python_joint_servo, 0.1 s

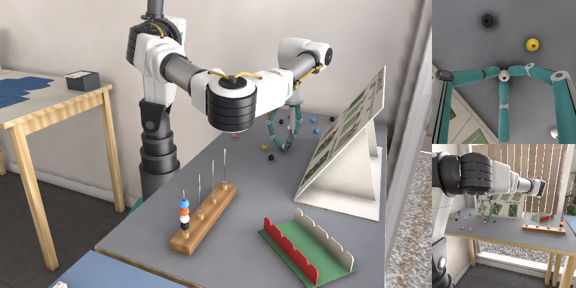R joints 84 48 -73 112 -97 99 137, 475 -143 818, 0 0 -100, -25 97 0, 14, tips 0 -13 199, 12 7 199, -11 6 199. Torso joints 237. Base. Camera 421 -1143 1283, -15 89 -43, 99 16 0
arm.servo_j([1.461, 0.836, -1.281, 1.954, -1.696, 1.726, 2.399])
arm.gripper.move(0.014)
arm.move_thumb(0.000, -0.013, 0.199)
arm.move_index(0.012, 0.007, 0.199)
arm.move_middle(-0.011, 0.006, 0.199)
torso.move(0.237)
base.move(0.000, 0.000, 0.000)

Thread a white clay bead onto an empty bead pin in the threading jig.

arm.servo_j([1.494, 0.884, -1.248, 1.982, -1.645, 1.764, 2.384])
arm.gripper.move(0.000)
arm.move_thumb(0.000, -0.006, 0.197)
arm.move_index(0.004, 0.002, 0.196)
arm.move_middle(-0.001, 0.001, 0.195)
